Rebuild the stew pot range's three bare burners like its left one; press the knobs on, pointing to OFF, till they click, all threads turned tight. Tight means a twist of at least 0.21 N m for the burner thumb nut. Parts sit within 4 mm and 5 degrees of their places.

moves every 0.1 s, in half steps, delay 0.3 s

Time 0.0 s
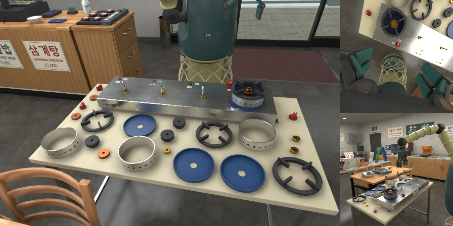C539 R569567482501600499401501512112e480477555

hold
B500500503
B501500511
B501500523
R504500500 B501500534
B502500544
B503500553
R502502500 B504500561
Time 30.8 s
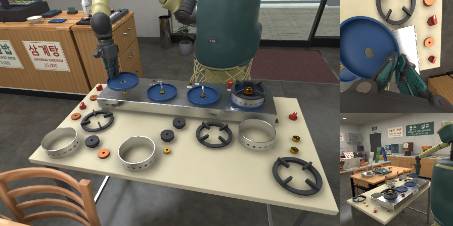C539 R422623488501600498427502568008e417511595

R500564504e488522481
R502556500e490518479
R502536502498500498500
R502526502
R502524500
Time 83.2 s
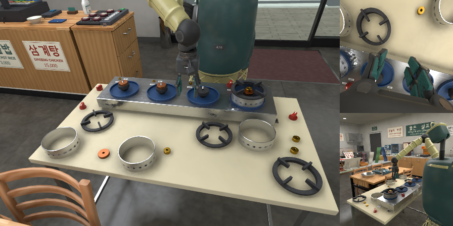C539 R511620434500600500403500523056e445499512

hold
hold
hold
R491490495
R477482489
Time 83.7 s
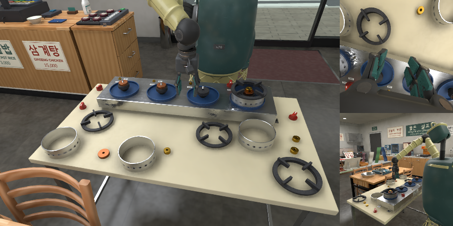C539 R510619435500600500403500523056e445499512

R449494476
R423512463e460530503
R410524456e456540499
R410528456e459538497
R413530458e465538494
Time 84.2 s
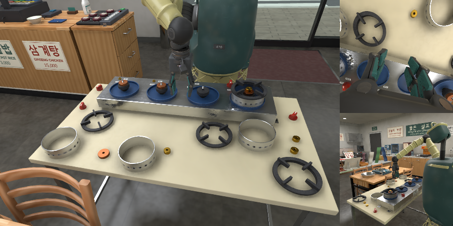C539 R502618431500600500403500523056e442500514

R412532456e467538494
R410534456e469540492
R410534456e473538491
R413532458e475540489
R415532458
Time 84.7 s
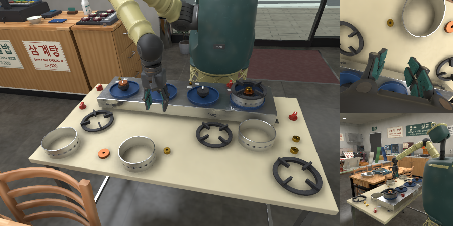C539 R477626419500600501403500523056e430511513

R414532456
R412534456
R412534456e480548484
R414534456
R419534459498498500500
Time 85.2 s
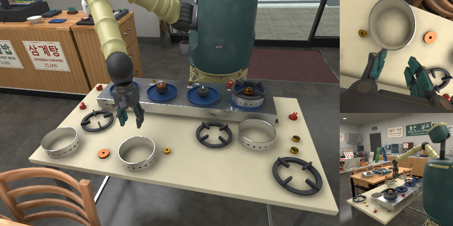C539 R452636407500600501403500523056e423522510

R427532462
R440528469
R455524475
R472520485e495524489
R485516492
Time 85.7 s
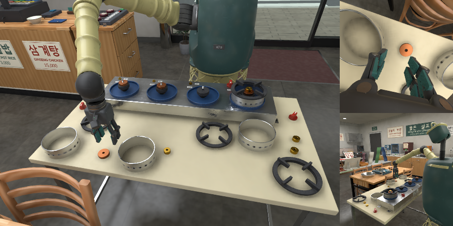C539 R429645396501600501403501523056e419535504

hold
hold
R502498500
hold
hold
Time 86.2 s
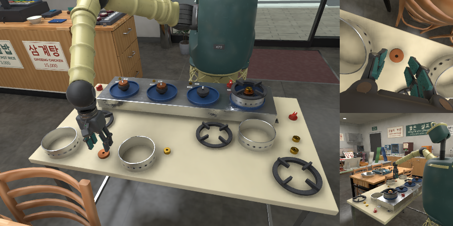C539 R423650393500600500403500523056e418541501

R502526500
R502552498
R500554498
R500540500e497522492
R500520502
hold
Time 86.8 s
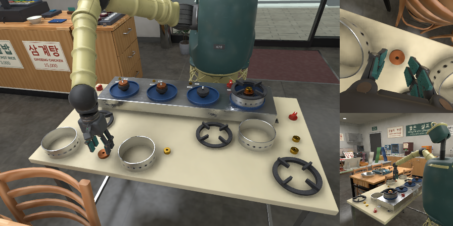C539 R423656393500600500403500523056e419543499

R502498500
R502498500500500500460
R502498500500500500460
R502500500500500500460
R502500500500500500460
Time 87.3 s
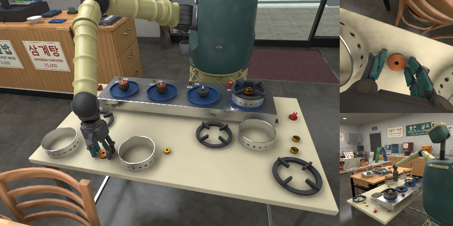C539 R423661393500600500403500523056e418546498

R500500500500500500490
R500500502500500500490
R500500502500500500490
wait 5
R504472502
R513446507
R533426520e499452530
R554424536e498444538
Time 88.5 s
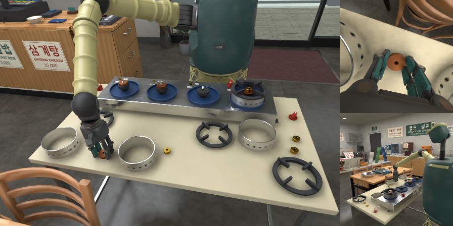C539 R423661393500600500403500523043e418546498

R570436546e502442538
R580450551e506446534
R585462555502502500500e509450529
R587470556e511454525
R589476558e512460521
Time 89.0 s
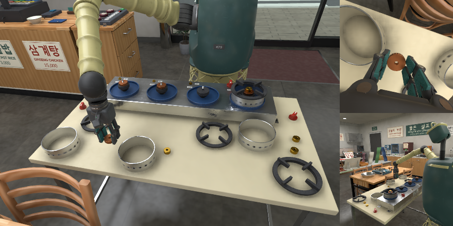C539 R434644400500600499403500523043e418533506

R589480558e516460518
R589480558e518462516
R589480558e520462514
R589480558e523462511
R589480558e527462509
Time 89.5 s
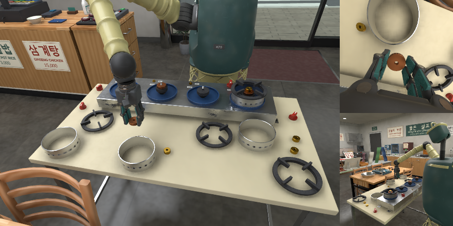C539 R458637415500600499403500523043e422520514

R589480558e529464507
R589480556e531464504
R589480556e534464502
R591480558e538464502
R589480558e542464501
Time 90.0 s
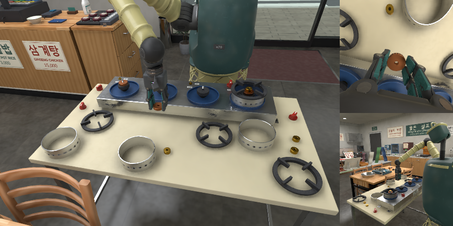C539 R482631431500600499403500523043e429509517

R589480558e542466499
R585482555e542468497
R580484549e544470497
R567486543e538476498
R554488534e528482497
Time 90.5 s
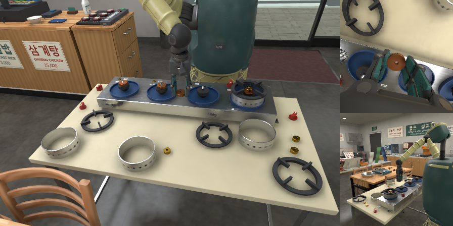C539 R507626447500600500403500523043e440498518

R537492522e518490496
R522494514e512494499
R511498507e506498499
Re502500500
hold
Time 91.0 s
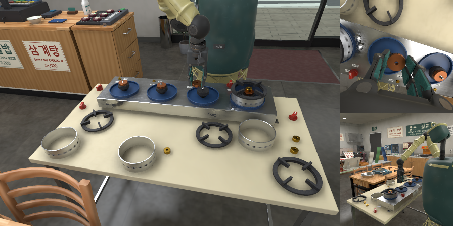C539 R523623457500600500403500523043e450492517

R500498500
hold
hold
hold
R519504512
R535512524e528492485
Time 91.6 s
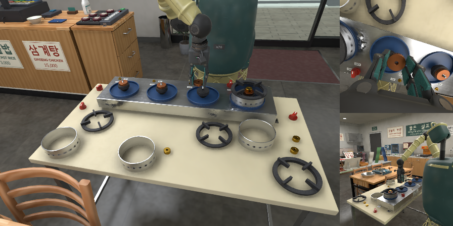C539 R524623458500600500403500523043e451491517

R533518520e528496481
R518522512e520502482
R505526506e512506482
R500526502e510510483
R502526500e512508481
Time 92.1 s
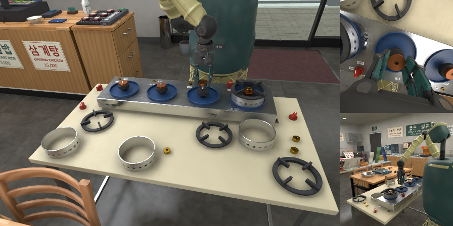C539 R530626461500600500403500523043e456490514

R502524500e512506482
R500514500e507504489
Re502504496
hold
hold
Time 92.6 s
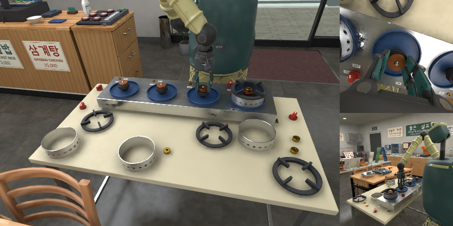C539 R530633462500600500403500523043e459491509

R500500500500500500513
hold
hold
hold
hold
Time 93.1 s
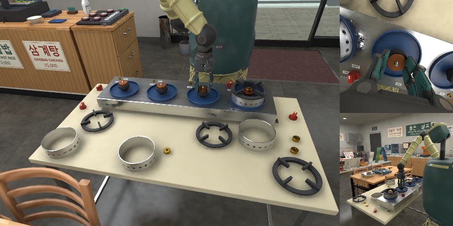C539 R530633462500600500403500523051e459492509

hold
R502476500
R506452497500500502484
R526450485500498502500e501492512
R552460466500496500500
R573476449502494500500
R584486442500492500500e560510443
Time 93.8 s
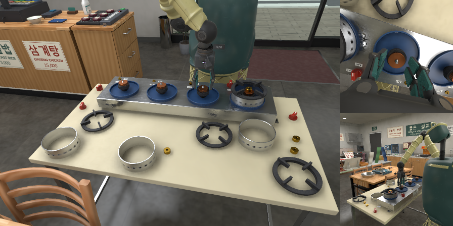C539 R531628462500600500403500523054e458490512

R590494441500492500500e563518438
R590498439500494500500e568520440
R592500439500494498500e570522442
R592502439500492498500e568524444
R590502439498492498500e568528446
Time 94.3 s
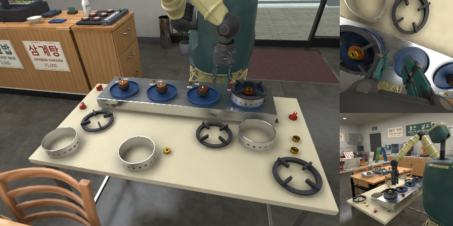C539 R550621448499600500402499517040e471492501

R590502439498494498500e569532450
R590502439498494500500e571534452
R590502439498492500500e571536454
R590504439498492498500e572538457
R590506441498492498500e572542459
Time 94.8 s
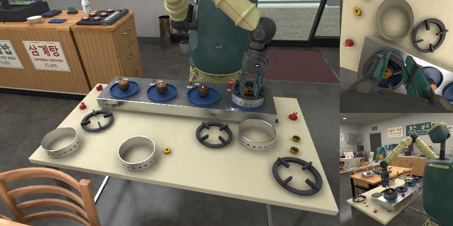C539 R575621431500600501401500511040e490499485

R590510441498494498500e576546461
R588520442498494498500e576550461
R580538446498494500500e574558461
R569556452498494500500
R552572464498494498500
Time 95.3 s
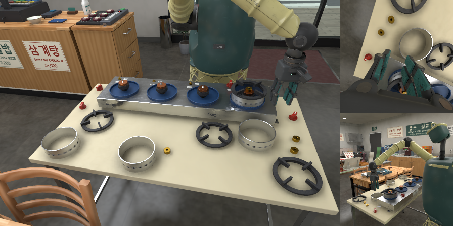C539 R599622414500600501400500504040e511511473

R535580476498494498500
R520574486e528550477
R509562493e514538482
R502544498498498500500
R500526500
